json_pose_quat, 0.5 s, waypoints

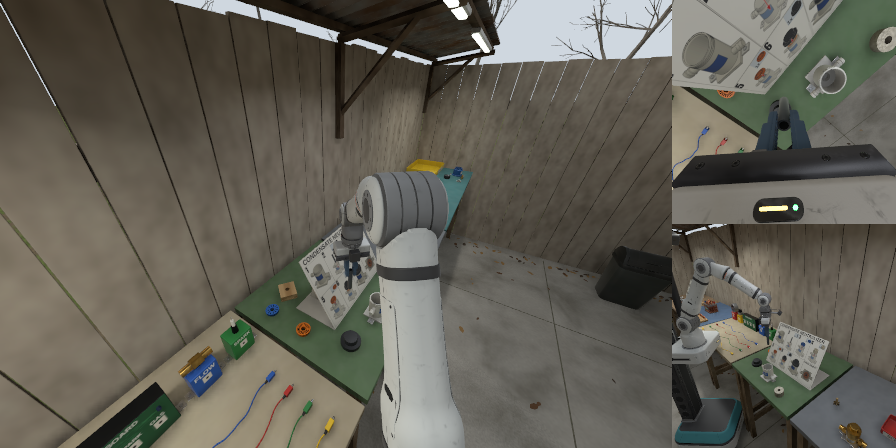R 593 -60 249, 0 0 -100, 0 -100 0, 15. Base. Camera 12 129 795, 84 -20 -51, -23 -97 0
{"arm": {"position": [0.593, -0.060, 0.249], "rotation": [0.001, 1.000, 0.000, 0.001], "gripper": 0.015}, "base": [0.000, 0.000, 0.000]}

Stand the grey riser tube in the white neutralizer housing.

{"arm": {"position": [0.598, -0.176, 0.179], "rotation": [0.002, 1.000, 0.000, 0.001], "gripper": 0.010}}
